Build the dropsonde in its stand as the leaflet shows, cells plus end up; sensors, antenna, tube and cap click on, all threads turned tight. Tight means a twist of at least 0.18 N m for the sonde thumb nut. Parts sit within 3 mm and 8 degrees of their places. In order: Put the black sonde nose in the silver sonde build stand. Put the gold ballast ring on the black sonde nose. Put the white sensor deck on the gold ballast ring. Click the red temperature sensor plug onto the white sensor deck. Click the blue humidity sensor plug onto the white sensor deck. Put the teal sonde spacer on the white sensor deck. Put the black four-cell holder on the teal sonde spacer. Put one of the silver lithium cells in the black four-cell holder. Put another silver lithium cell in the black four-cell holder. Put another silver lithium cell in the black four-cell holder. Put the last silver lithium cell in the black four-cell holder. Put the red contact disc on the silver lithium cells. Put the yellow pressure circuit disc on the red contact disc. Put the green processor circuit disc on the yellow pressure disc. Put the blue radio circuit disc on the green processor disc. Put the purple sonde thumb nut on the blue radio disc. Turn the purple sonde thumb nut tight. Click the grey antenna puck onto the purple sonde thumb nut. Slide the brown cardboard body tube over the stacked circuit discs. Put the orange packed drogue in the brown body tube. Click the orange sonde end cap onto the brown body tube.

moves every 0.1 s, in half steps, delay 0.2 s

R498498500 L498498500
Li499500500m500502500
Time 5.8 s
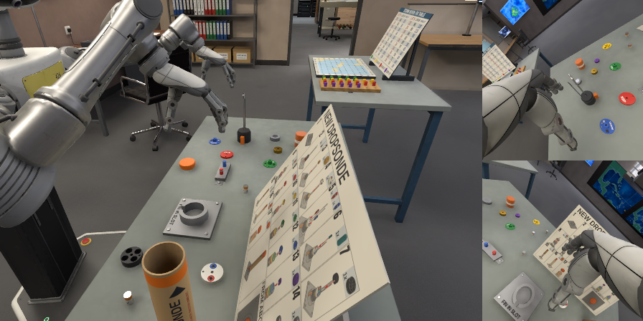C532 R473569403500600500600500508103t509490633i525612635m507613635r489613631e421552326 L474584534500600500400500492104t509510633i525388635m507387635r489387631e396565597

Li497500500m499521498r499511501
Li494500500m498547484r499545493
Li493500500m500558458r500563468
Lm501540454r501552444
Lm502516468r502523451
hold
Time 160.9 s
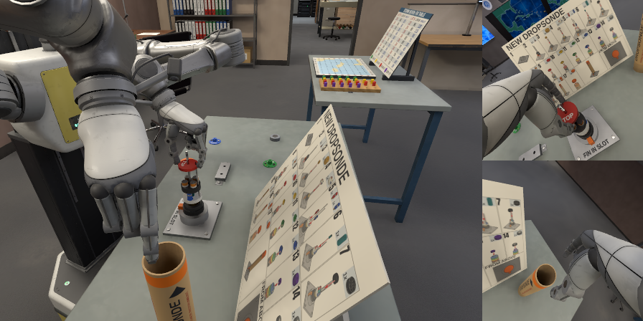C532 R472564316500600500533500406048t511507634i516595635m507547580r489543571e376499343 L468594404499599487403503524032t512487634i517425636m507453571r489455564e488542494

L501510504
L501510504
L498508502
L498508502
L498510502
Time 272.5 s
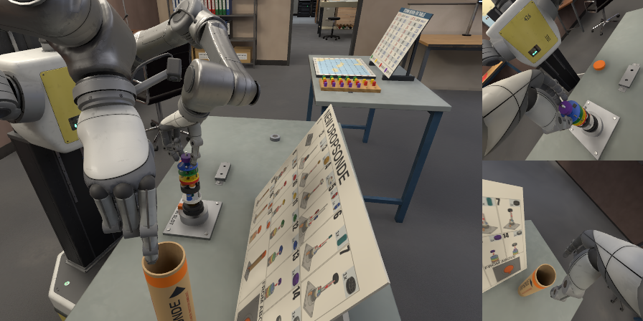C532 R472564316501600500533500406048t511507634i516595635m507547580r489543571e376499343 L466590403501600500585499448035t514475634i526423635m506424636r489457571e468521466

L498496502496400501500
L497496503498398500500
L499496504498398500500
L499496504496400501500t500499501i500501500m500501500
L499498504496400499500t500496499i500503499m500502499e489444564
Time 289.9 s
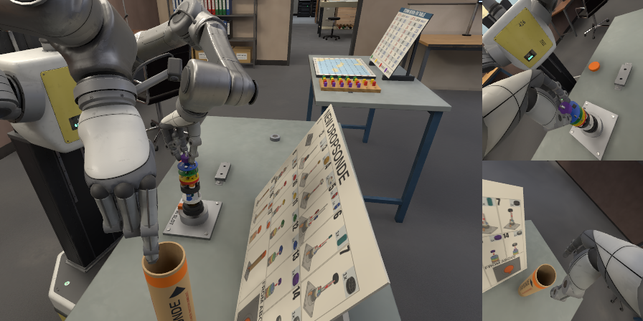C532 R472564316500600500533500406048t511507634i516595635m507547580r489543571e376499343 L466590404500600500575500434021t515469634i528432636m506431635r489454561e468522465

Lt499505500i499494499m501494500r500501506
Lt500501500m500499500r500501506
Li500501500m500502500r500501505
L498498502500494500500
L498498502500460500500i499501500
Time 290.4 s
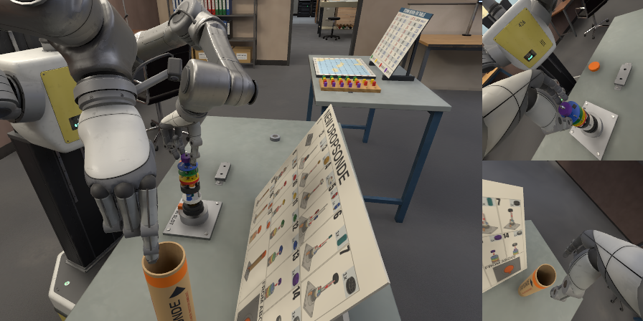C532 R472564316500600500533500406048t511507634i516595635m507547580r489543571e376499343 L466590404500600500575500434037t514476634i526423635m507422635r489455568e468522465

L499498504498426500500e533494546
L501498506498410500500
L501498506498408500500
L499498504498408500500
L498498502498406500500
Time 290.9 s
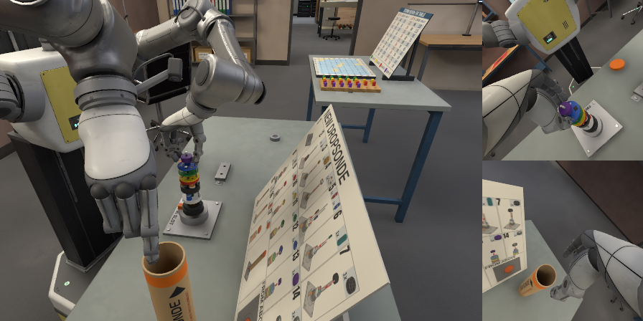C532 R472564316500600500533500406048t511507634i516595635m507547580r489543571e376498343 L466590404501600500596499473034t514475634i525424635m507424635r489456571e473519474

L498496502496406501500e515464579
L497496505496406501500t500499500i500501500m500501500
L497496505496406501500t500497500m500502500
L499498504496412501500t501490498i500504499m500505498r500500498
L499498504498446500500t500499500i500501500m500501500r500501500
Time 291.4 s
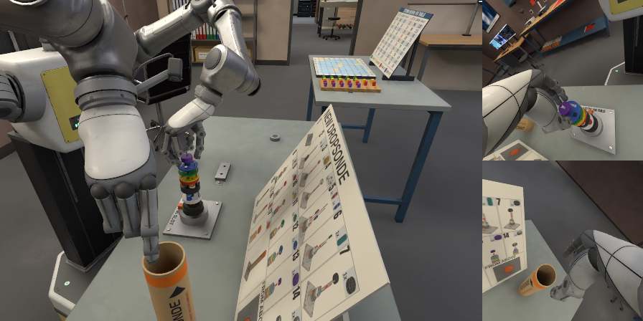C532 R472564316500600500533500406048t511507634i516595635m507547580r489543571e376499343 L466590404501600501582499557034t514474634i525424635m507424635r489456571e478509495

L499496504498480500500t500503501
Lt499505501m500498501
L498500502r500500501
Lt500498500i500501500m500501500
Lt501495500i500504500m500505500
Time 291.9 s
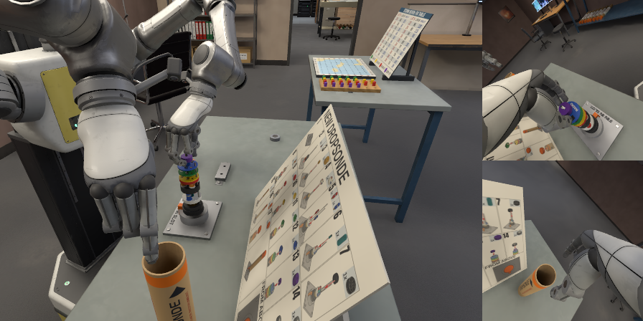C532 R472564316500600500533500406048t511507634i516595635m507547580r489543571e376499343 L466590404500600500552500586031t515473634i525426635m507426635r489457571e476502502

Lt501495500
Lt501495500i500504500m500505500
L500498502502500502500t501496500i500504500m500505500
Lt500501500i500504500m500505500
L498498502500500500500t501493498i500503499m500503499r500500499
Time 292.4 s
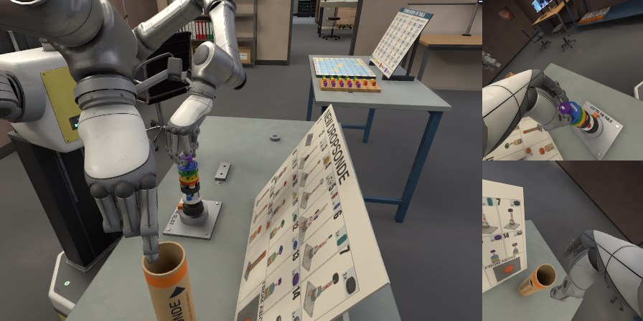C532 R472564316500600500533500406048t511507634i516595635m507547580r489543571e376499343 L466590404501600499552500585023t515469634i525430635m507430635r489457571e476502502

Lt502477493i499509497m499508496r500500497
L499500504500504500500t504464485i498514494m499514492
L499498504500524500500t504463484i497517494m499516492r500500497
L498498502500544500500t504464484i497519493m500517492r500500497
L500498500500554500500t504465484r500500497
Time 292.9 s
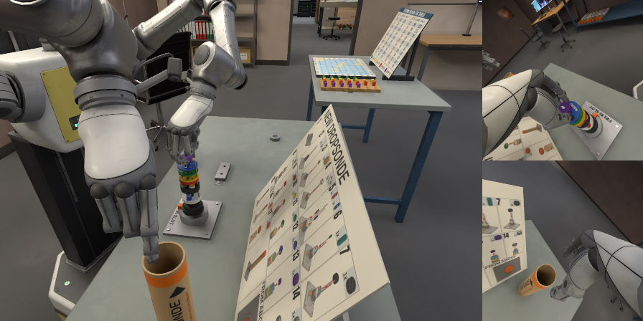C532 R472564316500600500533500406048t511507634i516595635m507547580r489543571e376499343 L466590404500600500553500585018t516466634i526431635m506433635r489457569e476503502

L498498500500556500500t504466484r500500497
L497498503500558500500t504465484r500499497
L497498503500558500500t504465484r500499497
L498498502500556500500t504466485r500499497e494528446
L498498502500552500500t504466485r500499498
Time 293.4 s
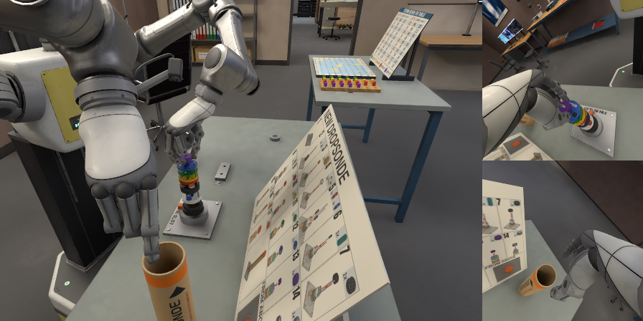C532 R472564316500600500533500406048t511507634i516595635m507547580r489543571e376499343 L466590404500600500586500552017t516465634i527431635m507433635r489457564e479511494

L497498503502534500500t504466485i496520493
L499498504502514500500t504466485i496521492m499515493r500498499
Lt503469487i495520493m499508497
Lt502476491i496517494m499504498r500499499
Lt501482494i497513496m500503499
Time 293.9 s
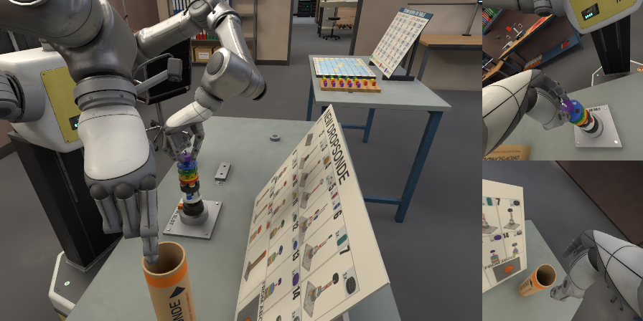C532 R472564316500600500533500406048t511507634i516595635m507547580r489543571e376499343 L466590404500600500598500519014t516465633i527430635m507438633r489455561e478516486

Lt500494498i500505499m500501499
Lt500500499i501500500m500501500r500500501
Lt500500499m500500499
Lt500499500i500499500m500499500
Lt500499500
